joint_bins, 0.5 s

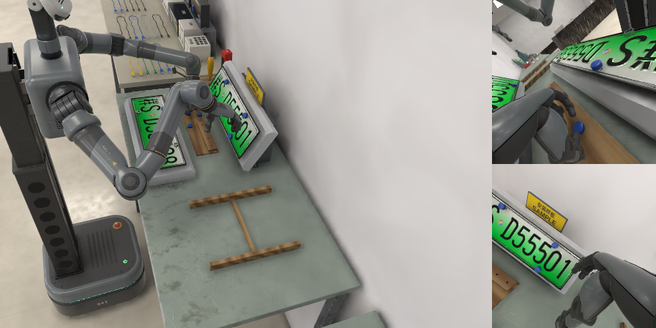R joints 25 56 -11 126 50 -90 44, 560 -250 267, 1 9 -100, 100 1 1, 80, tips 17 -2 124, 28 95 125, 6 95 125, -17 95 121. L joints 46 48 -48 77 104 -79 -81, 562 182 26, -2 -3 -100, 31 95 -3, 15, tips 17 -24 108, 26 -68 109, 6 -44 75, -13 -40 67. Torso joints 721. Base. Camera 128 -1348 1209, 33 65 -69, 92 -37 9

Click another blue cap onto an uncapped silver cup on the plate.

128 128 128 128 128 128 128 212 128 128 128 128 128 128 128 128 128 128 128 128 127 122 126 122 125 131 125 41 128 128 128 128 128 128 128 128 128 128 128 128 128 128 128 128
